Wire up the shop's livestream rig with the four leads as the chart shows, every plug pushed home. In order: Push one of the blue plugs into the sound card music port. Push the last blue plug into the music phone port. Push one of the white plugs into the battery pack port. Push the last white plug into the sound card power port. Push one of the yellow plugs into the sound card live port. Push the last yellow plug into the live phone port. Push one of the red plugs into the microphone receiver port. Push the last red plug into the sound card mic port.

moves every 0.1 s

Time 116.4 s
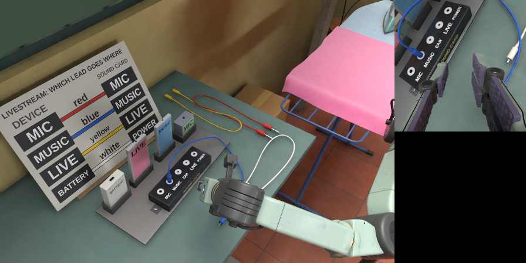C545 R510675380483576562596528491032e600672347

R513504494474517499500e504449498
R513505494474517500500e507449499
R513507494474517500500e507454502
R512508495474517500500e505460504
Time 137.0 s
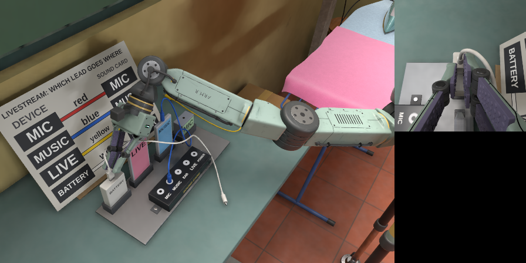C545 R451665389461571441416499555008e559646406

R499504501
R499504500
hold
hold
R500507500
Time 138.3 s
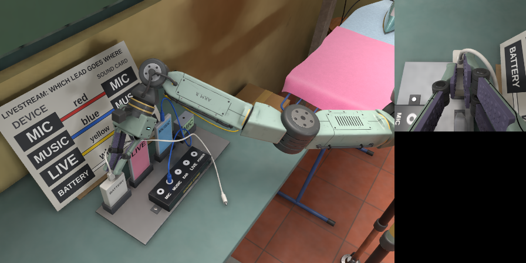C545 R451667390460570441416499555008e559648404

R499501499501500499514
R499500499501500499500
hold
hold
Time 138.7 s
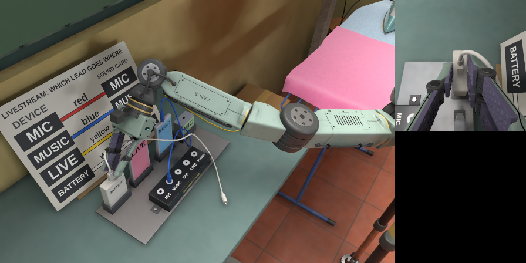C545 R451667389461571441416500555022e559647405

hold
hold
R501500501500500500506
R502496503
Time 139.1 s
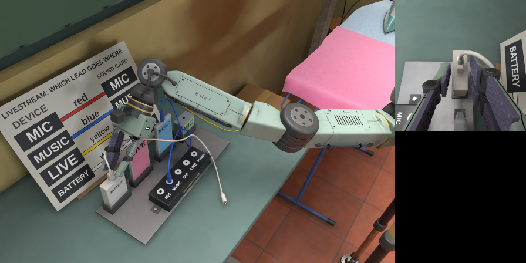C545 R451666390461571441416500555028e559647405

R503491505500501499507
R504482506500504498500
R505475505499507495500
R508468505498513491500
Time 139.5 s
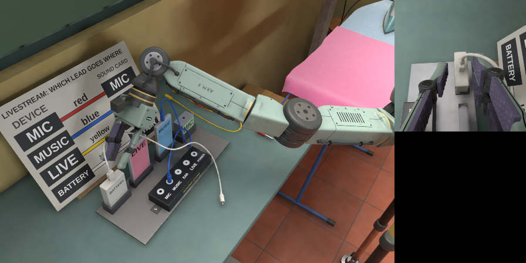C545 R453658392461573444421504561032e560644405

R512466507498519488500
R516470505497522487500
R518476503497524486500
R519485502497524485500
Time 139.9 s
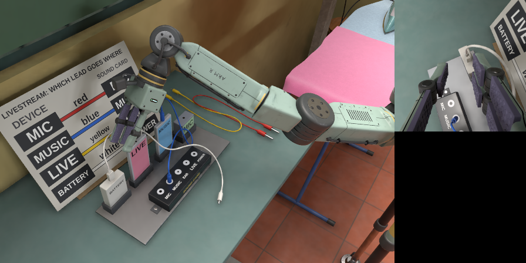C545 R458648394459578453443519580032e564636401

R520490502496524485500
R521494502496525485500e508499481
R522498501497526485500
R522502500497526485500
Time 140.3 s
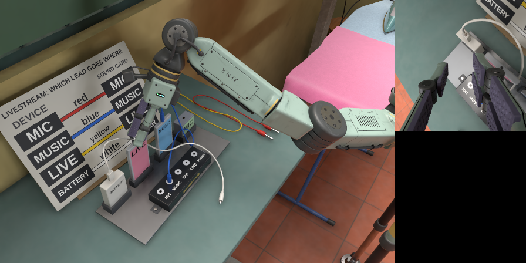C545 R467644395460584463481532593032e568635393

R522504500497525486500
R523507500497525485500
R524509499498526485500
R525511499499526486500
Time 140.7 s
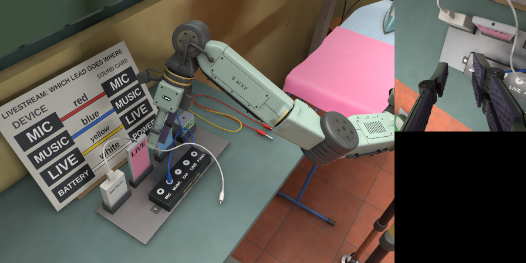C545 R478647395467591474528535589032e572635385

R526513499499527486500e510502481
R526515499499526486500e513498482
R527517498500527485500e516494482
R528519498502526485500e516498482
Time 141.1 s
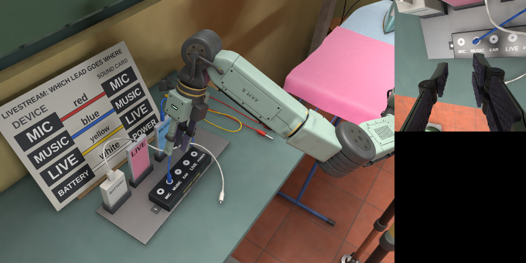C545 R489653395477596484565527570032e578635376

R529521498503526486500e515499482
R531525498503527486500e517500481
R532526498504526487500e517502481
R534531497505524487500e519505479
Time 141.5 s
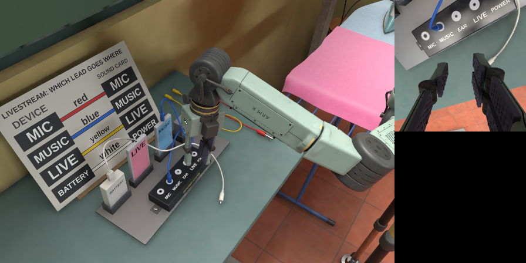C545 R502663394491599494591510541032e585635368

R536536496506521488500e521508477
R537541496505513492500e525513473
R534543497e530508474
R525538497501501499500e524505481
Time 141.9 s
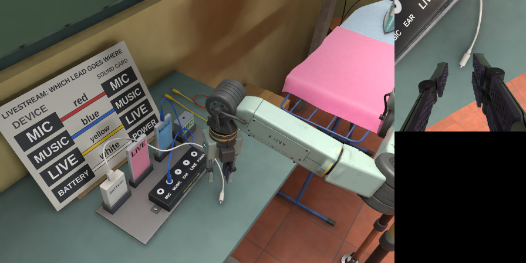C545 R517680393499600500597501526032e596638358

R516529498
R507516499
hold
hold
hold
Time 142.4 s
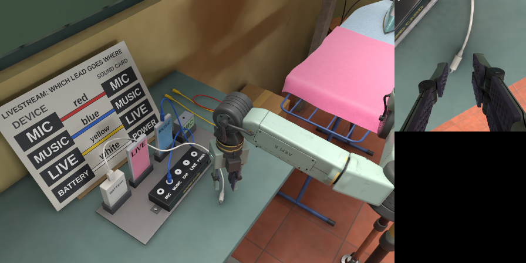C545 R519685393500600500597500526032e600641354

R499505500500508499495
R498509501500517499500
R498511501500520500500
R498510501500521500500
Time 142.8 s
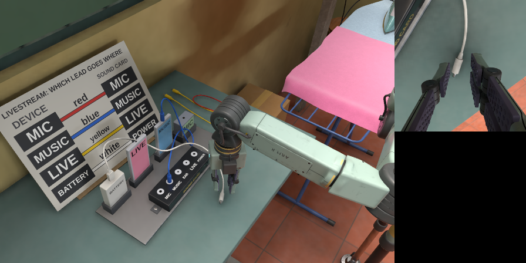C545 R519688393501600500599499511027e599643354

R499510501500521500500
R499510502500519500500
R499513501500512500500
R499515500
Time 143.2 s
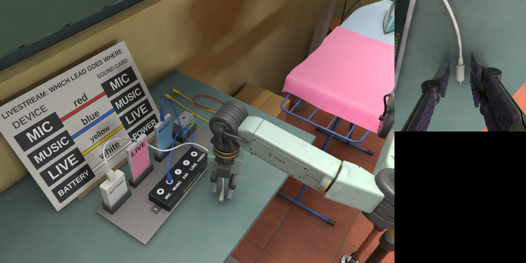C545 R518692393500600500598500482027e598646354

R500514500
R500509500500500500473
R500504500
hold
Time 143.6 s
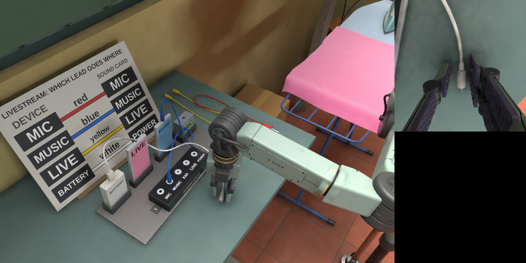C545 R518697393500600500598500481021e598648353

hold
hold
hold
hold
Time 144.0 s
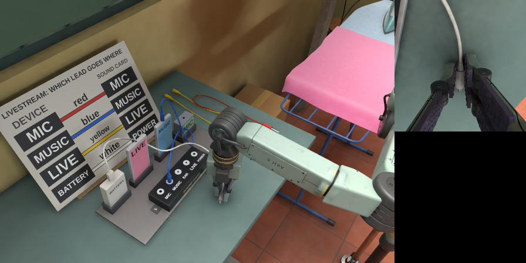C545 R518697393500600500598500481011e598649353

hold
R500487500
R499472502501500500500
R497456506506499501500
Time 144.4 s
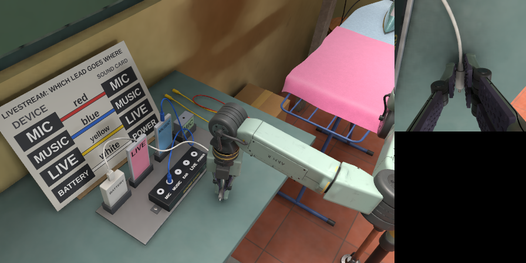C545 R518691394500600501598500481010e598646354

R495449509512499502500
R493448512519499504500
R492451514524498505500
R491457516528496506500
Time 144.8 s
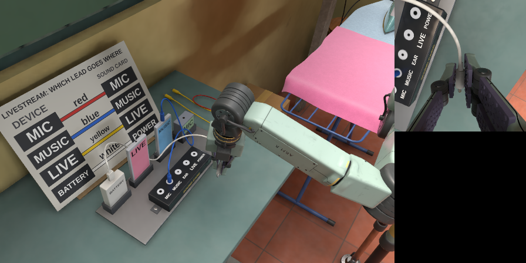C545 R516673397496598520598507483010e598643355

R490463517529494507500
R490468517529493507500
R490472517529492506500
R489477517530490506500
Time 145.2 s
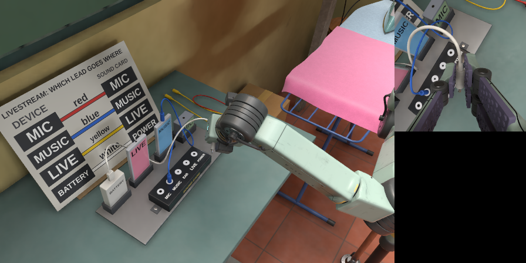C545 R511656405482578560598522500010e599652352

R489482516529488505500
R490487515528487505500
R491491515527487505500
R490497515527486504500
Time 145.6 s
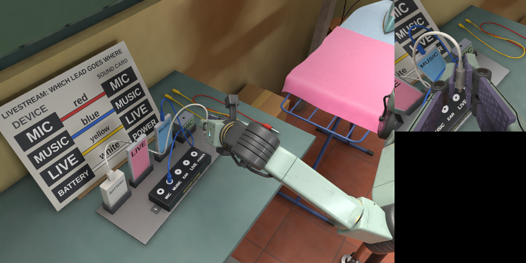C545 R507650412465548580593524527010e604668348

R490503513526485503500
R491510512525485502500
R492517512523485502500
R493528511521485501500e524551506
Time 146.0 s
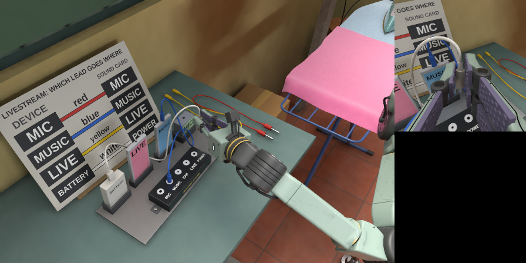C545 R504652416448521583585515550010e612690348

R494538509519487500500e525551510
R495548507514490500500
R497552505508494500500
R498547504504497500500
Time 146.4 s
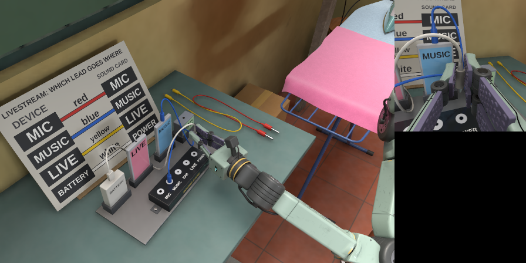C545 R501672420434501575575501566010e621710354

R499534502
R500517501
hold
hold
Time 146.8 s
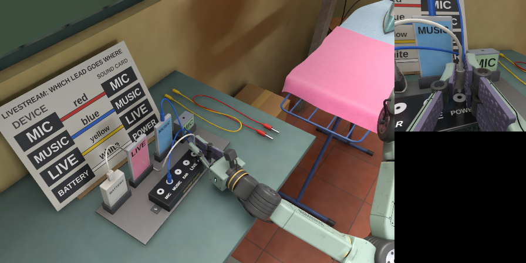C545 R501681421433500574574500567010e623717358

hold
R500503499501500498500
R500505498503500497500
R500506498
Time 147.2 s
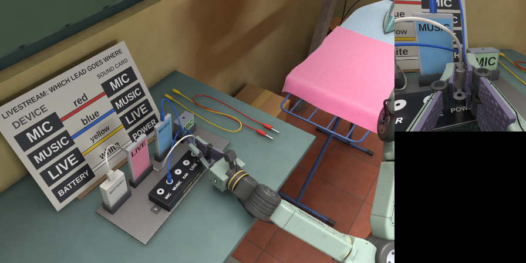C545 R501682420433500574574498567010e623717358

R500506500
R500506500
R500507500
R499508500499500499500
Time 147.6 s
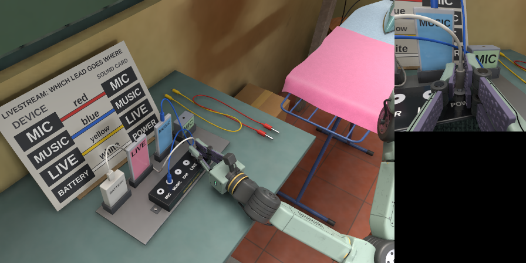C545 R501684420433499574574497567010e624719359

R499510501498500498500
R499512501
R499513501
R499510500
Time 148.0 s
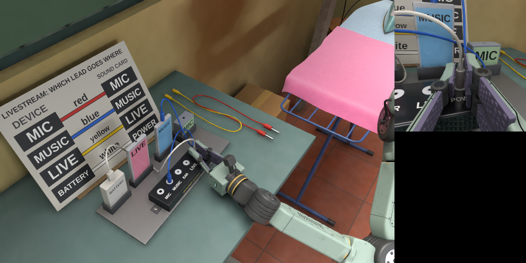C545 R501686420433499574574497567010e624720359

R499509500498501498500
hold
hold
R499504500499500499500
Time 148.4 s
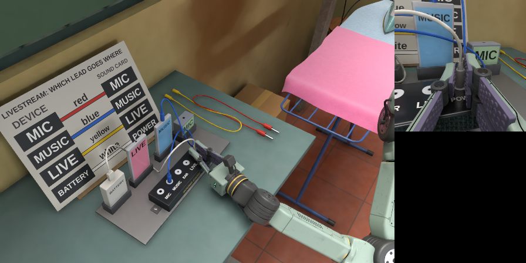C545 R501686420433499575574497567010e624720360

R500501500500500499514
R500500500
hold
hold
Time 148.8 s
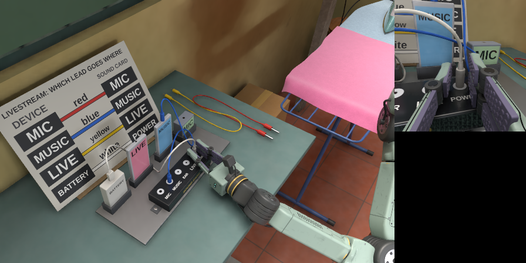C545 R501686420433500575574496567024e624720359

hold
hold
R500499499500500500503
R503499497
R506498493500500499507
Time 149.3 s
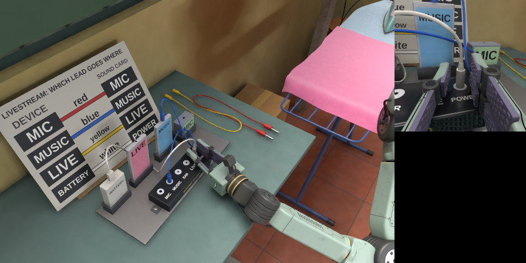C545 R501686420433500575574496567026e625719359

R508497491501501494500
R509494490503503488500
R510491491504504480500e501474482
R510489493505504475500e496470483
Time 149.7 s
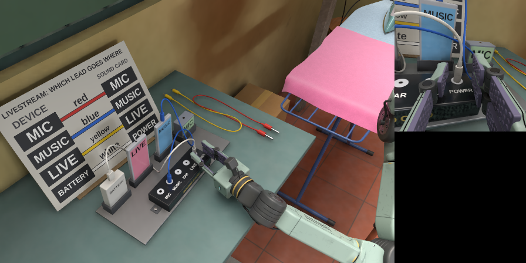C545 R504684416435505576575485565032e626713354

R509489498505503473500e493464482
R506489501505501472500e492458481
R504490503504499471500
R503490505503498471500
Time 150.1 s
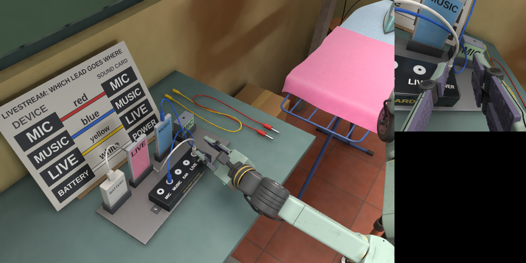C545 R508679415443524579564453560032e623696346

R501490508503497471500
R500490510503496471500
R499490510502494472500
R498490512501492472500
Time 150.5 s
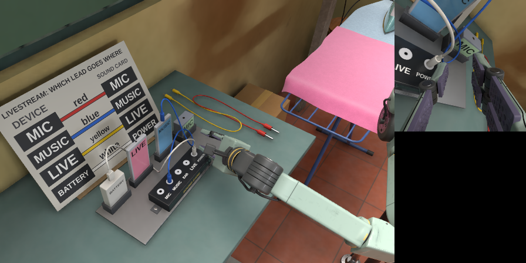C545 R508674419455544578531426560032e617676343

R497491513500490472500
R496491515499489473500
R496491516499487474500
R496491516498485475500
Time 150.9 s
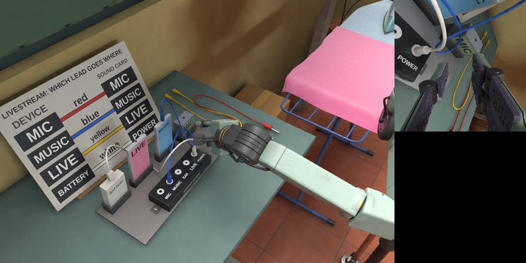C545 R506671426464560571491422562032e609655346

R495492516498485476500
R494492517498484477500
R493491519497482478500
R494492520497481479500e481466525
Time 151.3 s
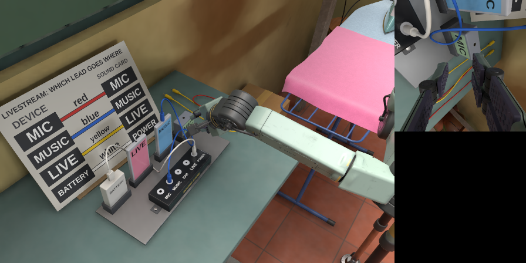C545 R504667433471574561451434557032e601636355

R494492519497481480500e478480523
R493494519497480481500e476489523
R492493521496479482500e475492524
R492494521496478484500e475495524
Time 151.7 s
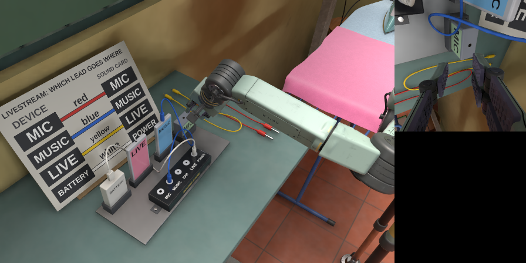C545 R501665440476582552424451543032e592630365

R491493522496477485500e475497525
R491495522496477486500e475499527
R491496522496477487500e476501528
R491496523496476488500e475502530
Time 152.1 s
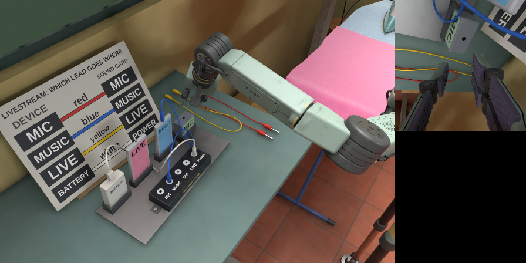C545 R497662450481590539404474513032e581629376

R490496524496476489500e475503532
R489496525496475489500e477503535
R489498526497474490500e480497538
R489499527497473491500e484492540
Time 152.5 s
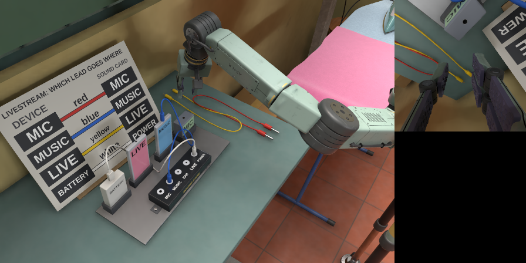C545 R493660460484595528403490479032e571630391

R488499529496473492500
R487500530496473493500
R489502527497477495500
R491503521498482496500
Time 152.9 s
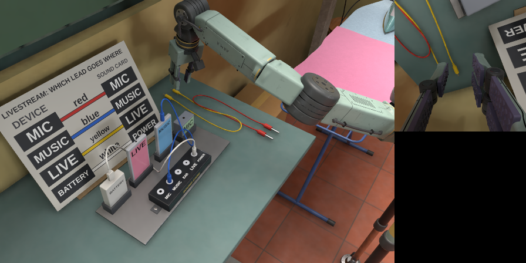C545 R488660471486597518415498448031e565626409

R492505519498485497500e496493534
R490507523498487497500e502486540
R485513533499491499500e498497549
R481524541500495500500
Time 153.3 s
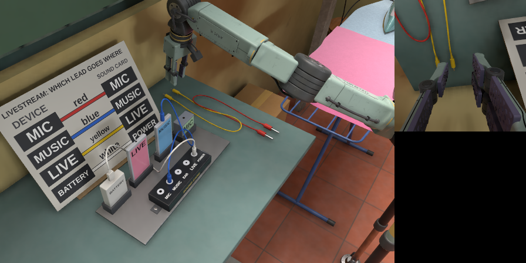C545 R483663482488598513428500430032e564624426

R482541540
R486548531
R492542517500500501500e495516510
R496531506e498504500
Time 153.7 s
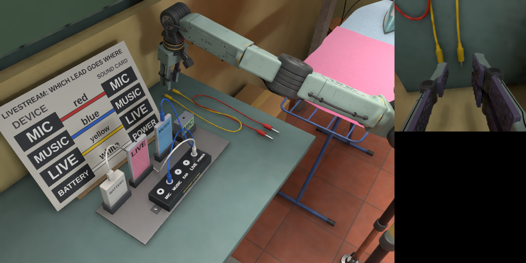C545 R477681495488599512429500429031e560635440

R499515501
hold
hold
R501507500500498500495e505488503
